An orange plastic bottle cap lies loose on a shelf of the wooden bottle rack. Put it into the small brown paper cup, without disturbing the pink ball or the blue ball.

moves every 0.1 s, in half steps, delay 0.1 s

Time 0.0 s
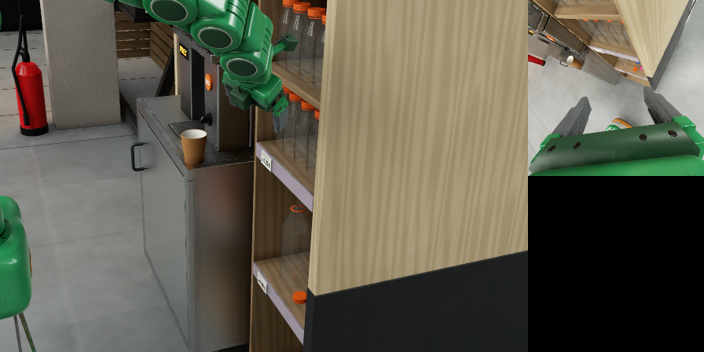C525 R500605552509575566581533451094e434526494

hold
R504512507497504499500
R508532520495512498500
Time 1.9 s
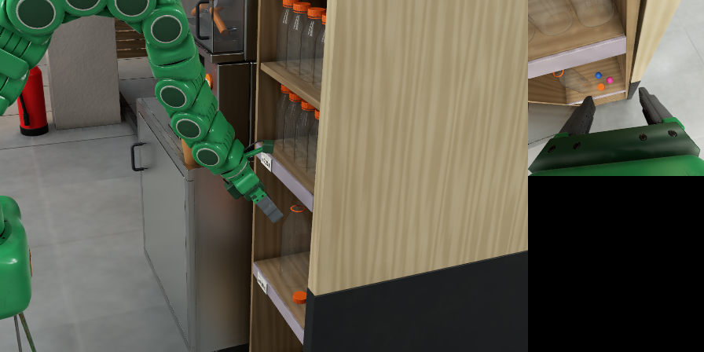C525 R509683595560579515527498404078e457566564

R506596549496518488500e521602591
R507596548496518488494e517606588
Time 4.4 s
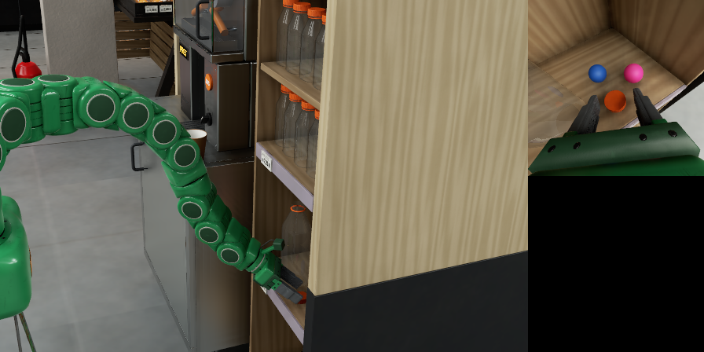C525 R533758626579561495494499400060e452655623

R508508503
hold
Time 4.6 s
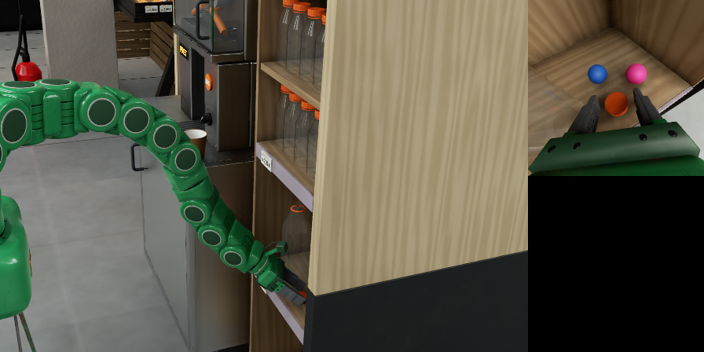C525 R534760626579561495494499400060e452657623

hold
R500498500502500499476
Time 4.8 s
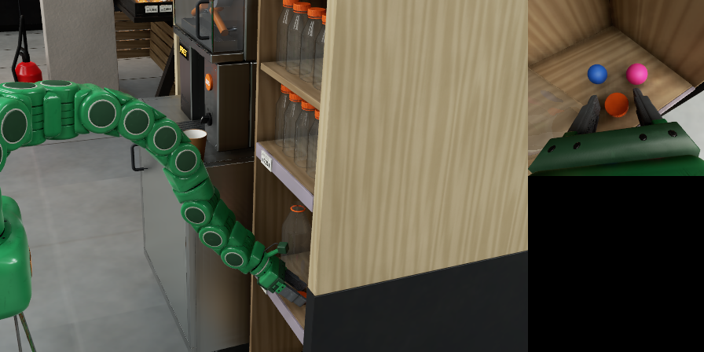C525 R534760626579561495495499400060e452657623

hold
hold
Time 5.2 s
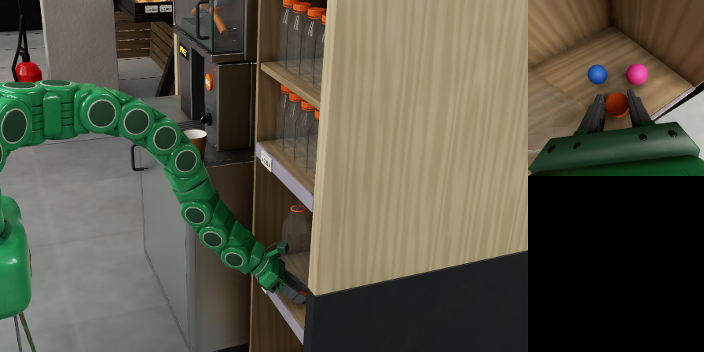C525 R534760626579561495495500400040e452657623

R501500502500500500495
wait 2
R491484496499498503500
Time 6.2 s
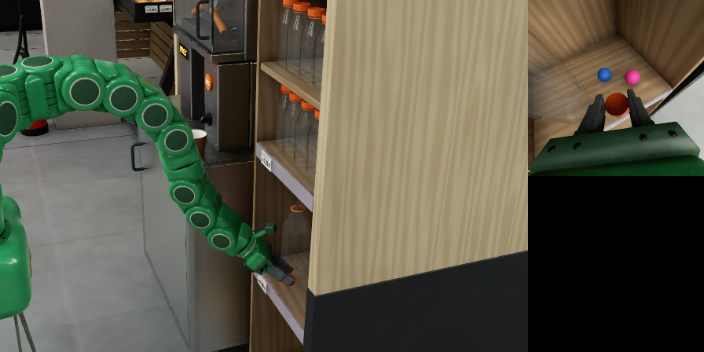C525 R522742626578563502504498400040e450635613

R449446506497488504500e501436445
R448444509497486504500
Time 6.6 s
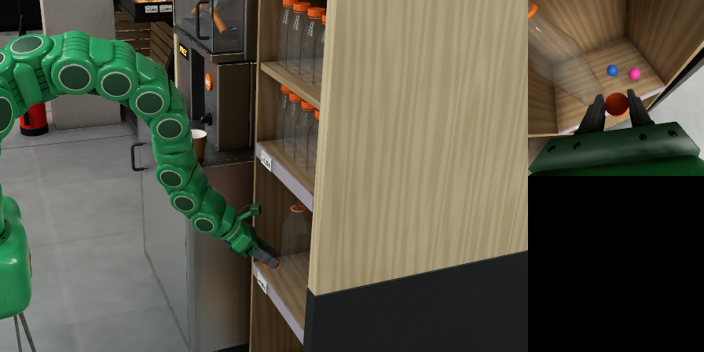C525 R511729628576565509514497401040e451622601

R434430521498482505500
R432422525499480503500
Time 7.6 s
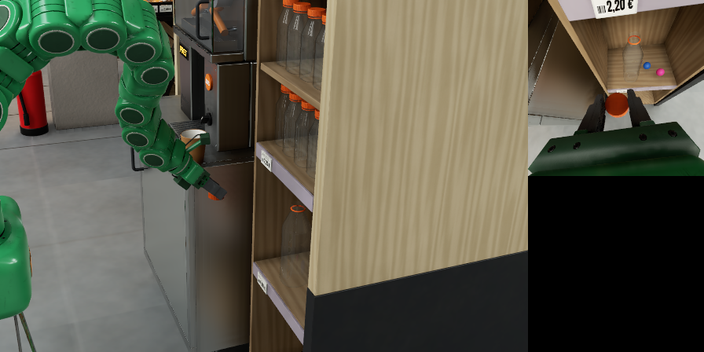C525 R472688647563570535551497414040e443583589

R432428556500476504500e455426517
R435428561501476502500e452430521
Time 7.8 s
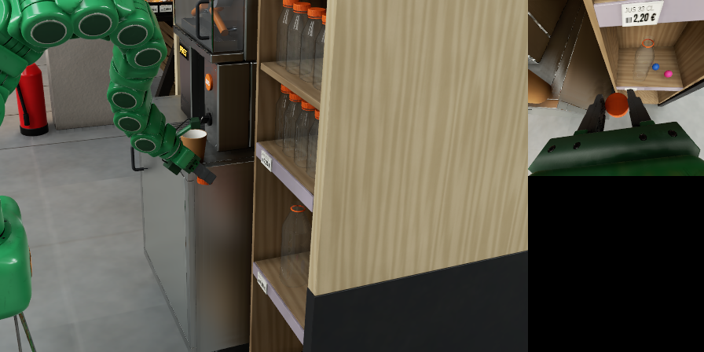C525 R465680653558571540558498419040e438575591

R435430566501474502500e450432524
R441434572501474502500e451434528
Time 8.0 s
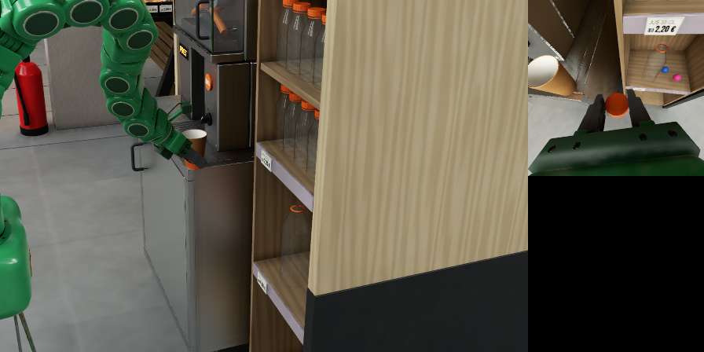C525 R458672660554571545565498424040e432567594

R444436579502472504500e451438532
R454444581503472501500e457448534
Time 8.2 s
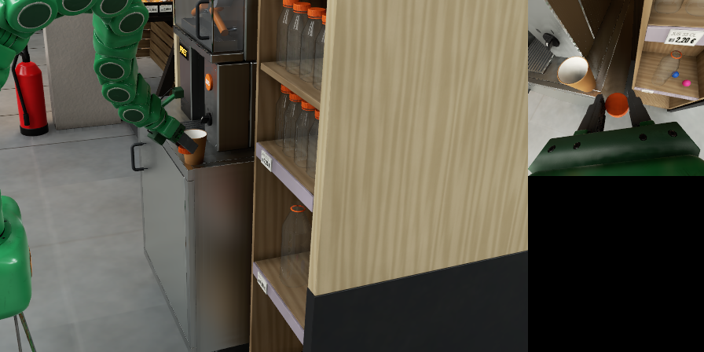C525 R452665668549571551573499431040e426560598

R464454578503474501500
R474468563501478502500
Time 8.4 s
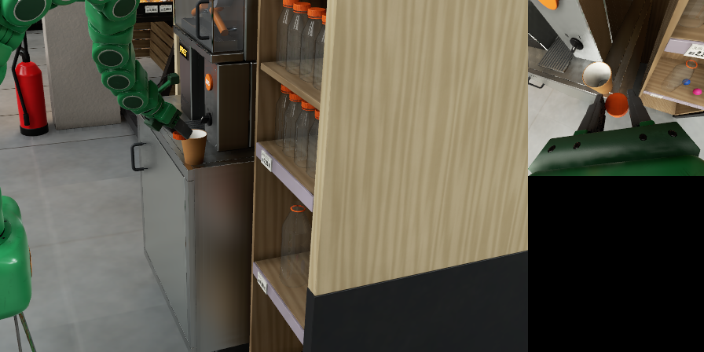C525 R448660677544571555579500438040e422556602

R487480548501484502500
R493490526
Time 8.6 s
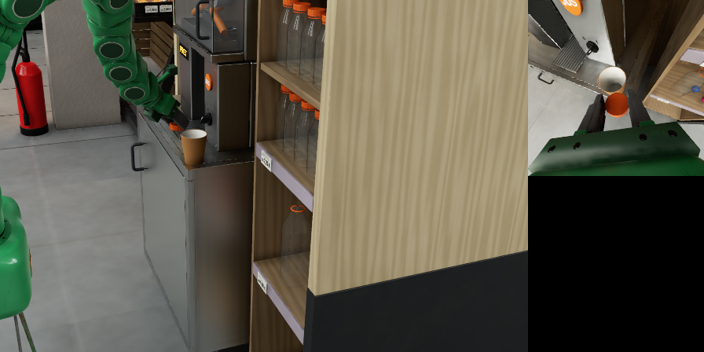C525 R446658682540571558582500443040e420554604

R496498509500496500500
hold
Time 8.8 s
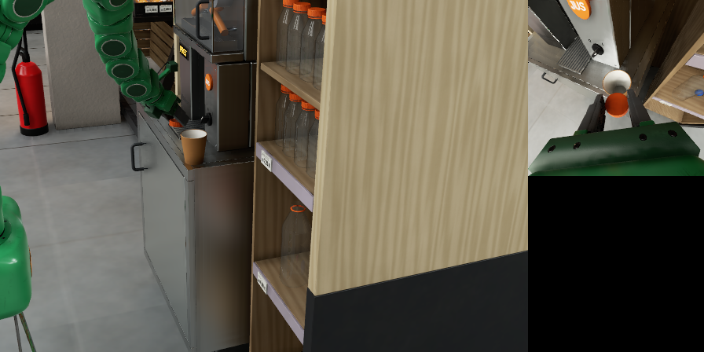C525 R446657683539571559583500444040e420554605

hold
R502502504
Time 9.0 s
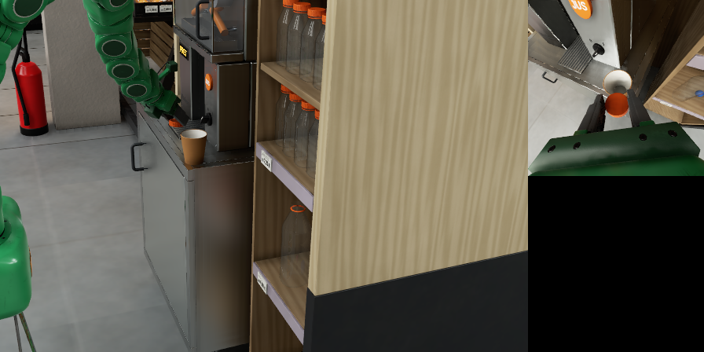C525 R446657683539571559583500445040e420554605

R515506519
R527510538
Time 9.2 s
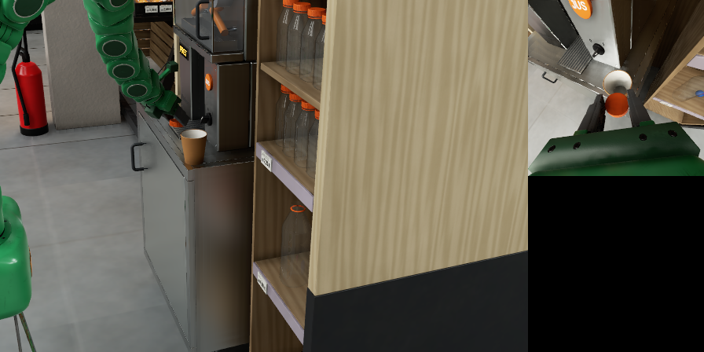C525 R447658685539571558583500445040e420554607

R533516546502500499500
R534518543
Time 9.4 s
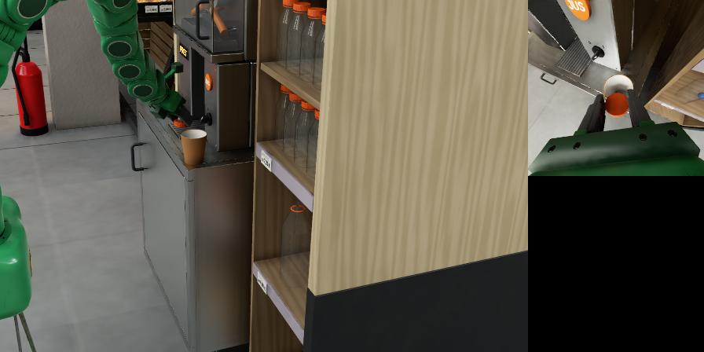C525 R451660690539571558583500445040e421557611

R529530537
R524538533
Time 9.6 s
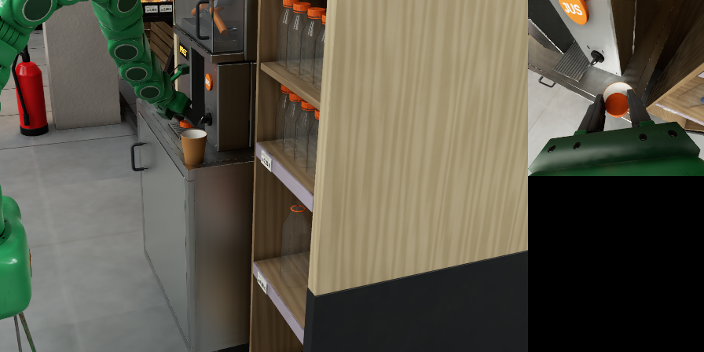C525 R454663694539571559583500445040e423560615

R516534521
R506528508
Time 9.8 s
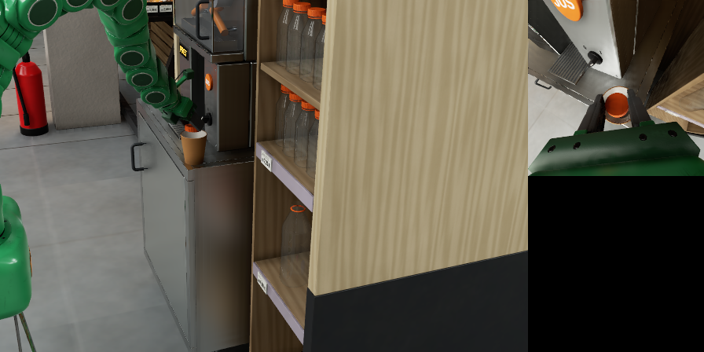C525 R456667697539571559583500445040e425565617

R503520501
R500512500
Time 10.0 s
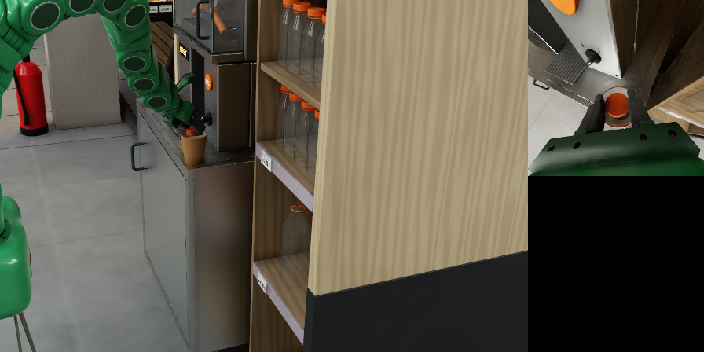C525 R456670697539571559583500445040e426567617

R498506501
hold
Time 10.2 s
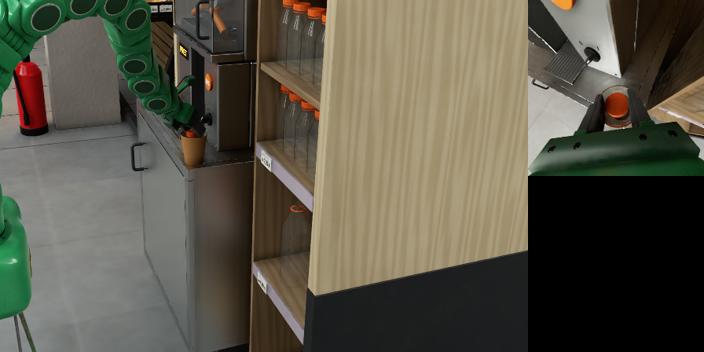C525 R456671697539571559583500445040e426568617

hold
hold
R500498500500502500510
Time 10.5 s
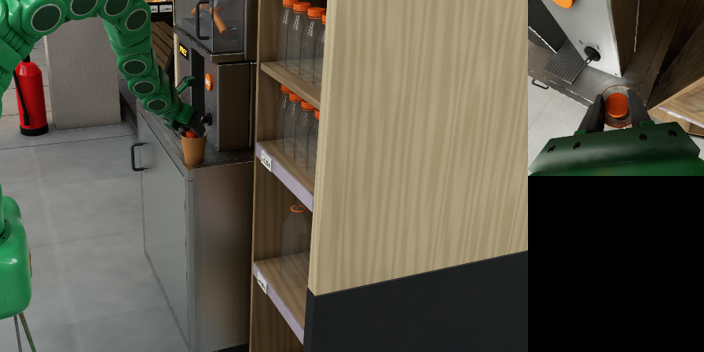C525 R456671697539571559583500445040e426568617

R500498500500502500503
R500490500
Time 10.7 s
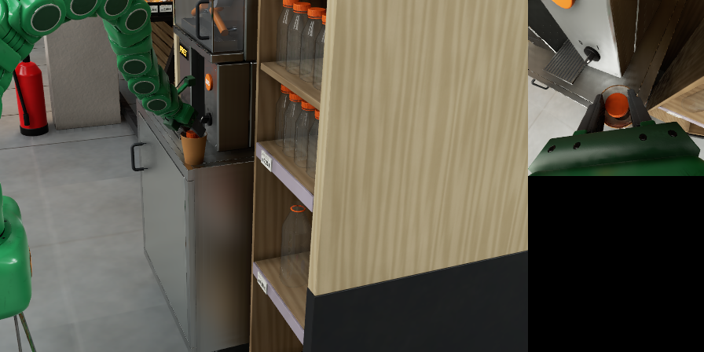C525 R456671697539571559583500444047e426568618

R499474498
R494458489500498500540e484458491
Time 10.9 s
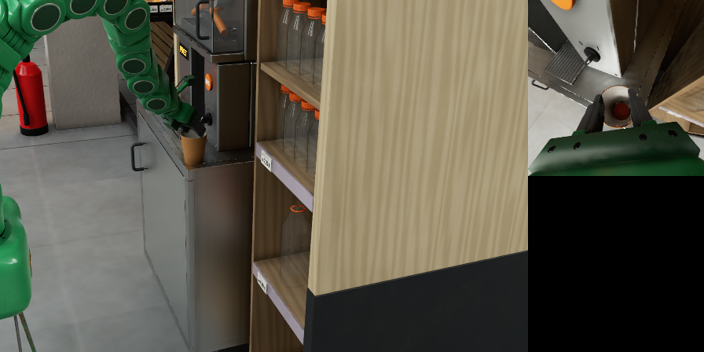C525 R456669697539571559583500444043e425566617

R487446480500498500540
R472444460500500500540
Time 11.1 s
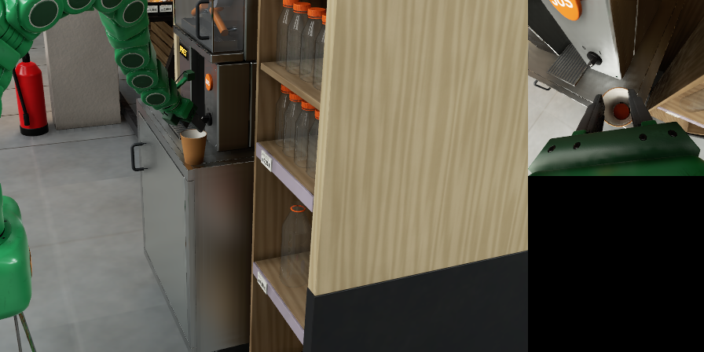C525 R455664696539571559583500445055e422560615

R455450436500500500531
R452468426
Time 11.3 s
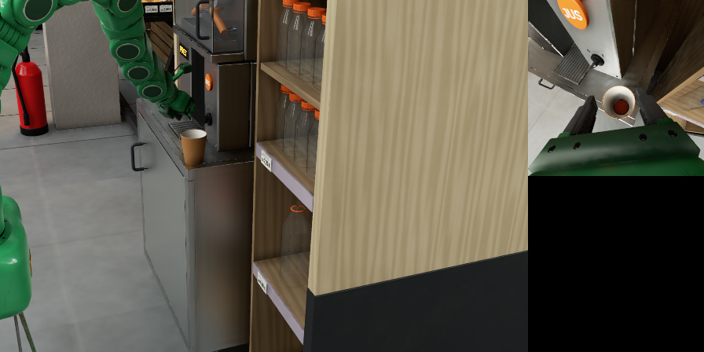C525 R451658690539570559583500444084e421554609

R457482435
R471492459
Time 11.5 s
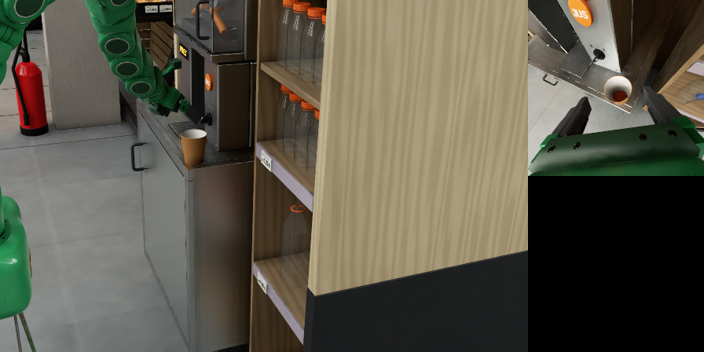C525 R446655682539570559583500445094e420552601

R488498481
R500498496
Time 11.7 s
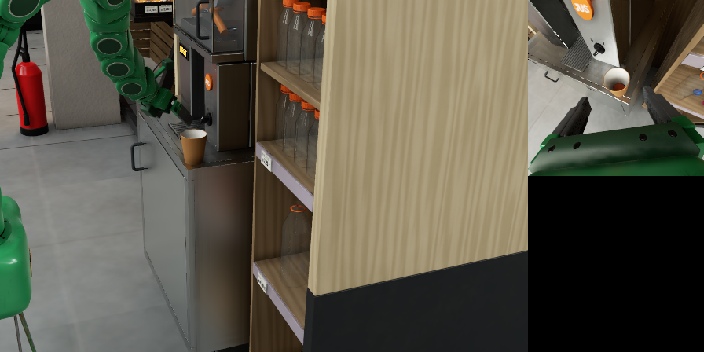C525 R443655679539570559583500445094e420552599

hold
hold
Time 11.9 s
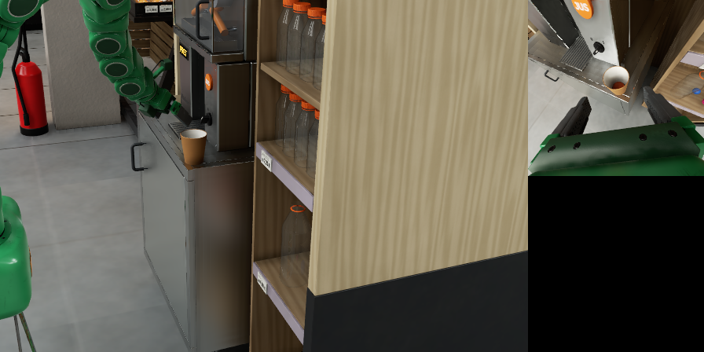C525 R443655678539571559583500445094e420551599

hold
hold
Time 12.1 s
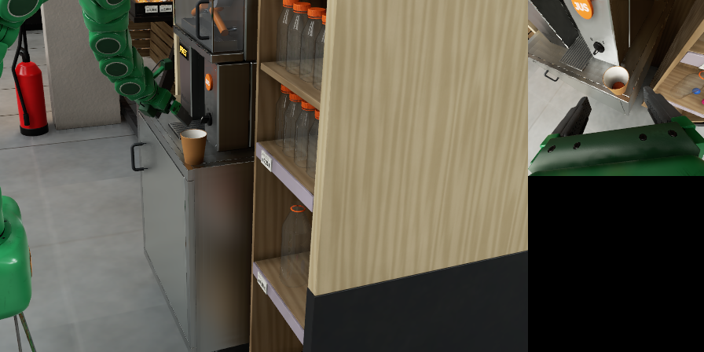C525 R443655678539571559583500445094e420551599

hold
hold
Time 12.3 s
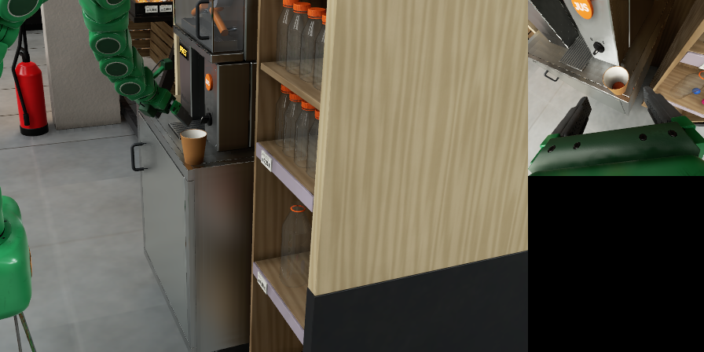C525 R443654679539571559583500445094e420551599

hold
hold
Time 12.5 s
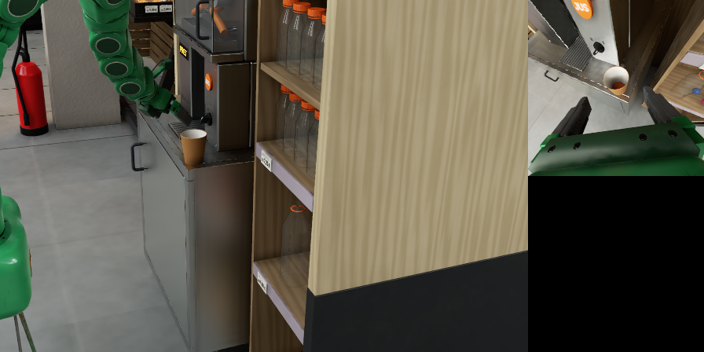C525 R443654679539571559583500445094e420551599

hold
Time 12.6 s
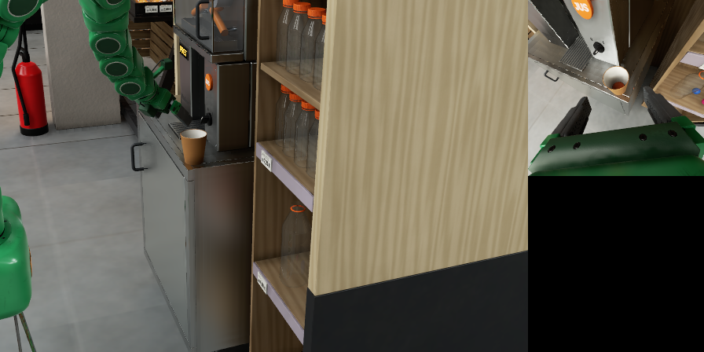C525 R443654679539571559583500445094e420551599

hold
hold
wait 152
done
